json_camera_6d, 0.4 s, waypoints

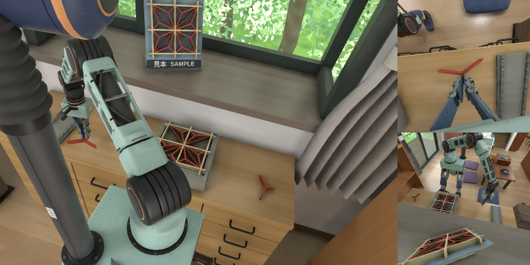R -480 8 1135, -12 71 70, -99 -16 0, 5. Base. Camera 934, 12 -71 -69
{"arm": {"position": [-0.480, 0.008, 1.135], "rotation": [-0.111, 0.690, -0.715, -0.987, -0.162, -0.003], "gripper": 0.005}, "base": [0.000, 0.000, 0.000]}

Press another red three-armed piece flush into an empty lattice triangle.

{"arm": {"position": [-0.399, -0.006, 1.125], "rotation": [0.376, 0.681, -0.629, -0.919, 0.186, -0.348], "gripper": 0.000}, "base": [0.000, 0.000, 0.000]}
